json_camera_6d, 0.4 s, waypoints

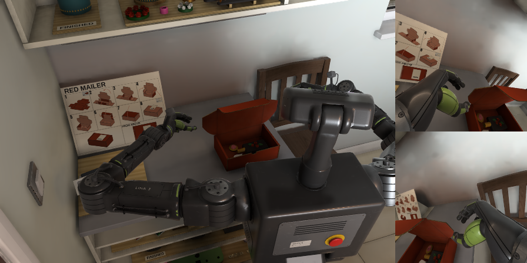R 390 -136 1378, -83 52 21, -22 -65 73, 30, tips 15 24 124, 24 69 125, 6 69 125, -10 40 66, -21 39 60. L -27 -30 1272, 80 11 58, 42 60 -69, 38, tips 15 -21 124, 23 -73 125, 6 -75 125, -10 -40 66, -21 -39 59. Base. Camera 1794, -3 -75 -66
{"right": {"position": [0.390, -0.136, 1.378], "rotation": [-0.518, -0.556, -0.650, -0.219, -0.648, 0.729], "gripper": 0.030, "thumb": [0.015, 0.024, 0.124], "index": [0.024, 0.069, 0.125], "middle": [0.006, 0.069, 0.125], "ring": [-0.010, 0.040, 0.066], "little": [-0.021, 0.039, 0.060]}, "left": {"position": [-0.027, -0.030, 1.272], "rotation": [0.423, -0.796, -0.433, 0.417, 0.596, -0.687], "gripper": 0.038, "thumb": [0.015, -0.021, 0.124], "index": [0.023, -0.073, 0.125], "middle": [0.006, -0.075, 0.125], "ring": [-0.010, -0.040, 0.066], "little": [-0.021, -0.039, 0.059]}, "base": [0.000, 0.000, 0.000]}

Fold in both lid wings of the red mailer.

{"right": {"position": [0.365, -0.131, 1.385], "rotation": [-0.519, -0.556, -0.649, -0.217, -0.648, 0.730], "gripper": 0.030, "thumb": [0.015, 0.024, 0.124], "index": [0.024, 0.069, 0.125], "middle": [0.006, 0.069, 0.125], "ring": [-0.010, 0.040, 0.067], "little": [-0.021, 0.039, 0.060]}, "left": {"position": [-0.020, -0.041, 1.295], "rotation": [0.437, -0.784, -0.441, 0.393, 0.607, -0.690], "gripper": 0.023, "thumb": [0.016, -0.034, 0.122], "index": [0.023, -0.065, 0.124], "middle": [0.006, -0.067, 0.124], "ring": [-0.010, -0.040, 0.064], "little": [-0.021, -0.040, 0.057]}, "base": [0.000, 0.000, 0.000]}
